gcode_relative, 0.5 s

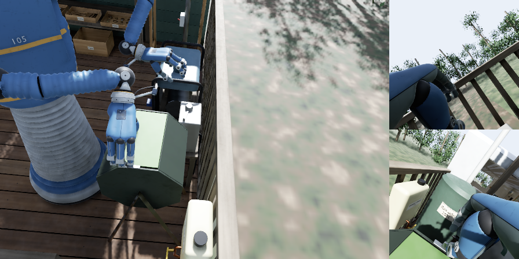R 777 110 470, 18 -15 -97, 75 -62 23, 33, tips 27 46 198, 37 104 199, 7 104 200, -21 104 194. L 438 634 435, 51 43 -74, -57 -47 -67, 68, tips 27 -28 198, 42 -121 200, 11 -122 200, -18 -65 106. Camera 1316 -150 1320, -43 50 -75, 67 74 11

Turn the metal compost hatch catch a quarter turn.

T1 G91 G1 X1.9 Y2.3 Z-23.6
T2 G91 G1 X0.0 Y0.0 Z0.0 A0.0 B0.0 C0.0 S67.5
